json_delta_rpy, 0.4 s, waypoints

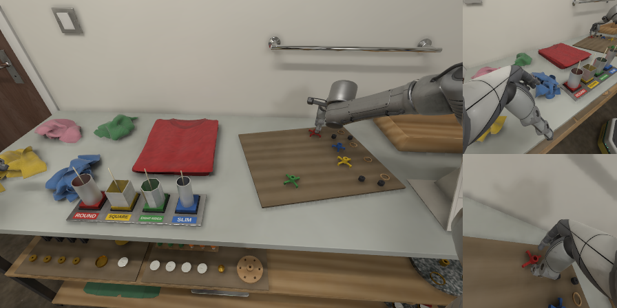R 779 -561 49, 9 2 -100, 83 -55 6, 23, tips 14 23 134, 17 78 135, 7 47 80, -11 44 72. L 640 490 147, -26 -42 -87, -85 53 0, 104, tips 9 10 133, 25 -112 135, 7 -113 135, -11 -113 131. Base. Head -15 40. Camera 138 -22 535, 74 -20 -64, -26 -97 0

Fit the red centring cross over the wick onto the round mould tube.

{"right": {"position": {"x": -0.2, "y": -0.5, "z": -14.9}, "rotation": {"roll": 0.0, "pitch": -0.1, "yaw": 0.0}, "grip": 0.01, "thumb": {"thumb_x": 2.6, "thumb_y": 14.8, "thumb_z": 0.0}, "index": {"index_x": 0.5, "index_y": -14.4, "index_z": 0.1}, "middle": {"middle_x": 0.7, "middle_y": 0.1, "middle_z": 0.3}, "ring": {"ring_x": 0.0, "ring_y": 0.0, "ring_z": 0.3}}, "left": {"position": {"x": 0.0, "y": 0.3, "z": 0.1}}, "base": {"forward": -0.1, "left": -0.1, "turn_left": 0.0}}
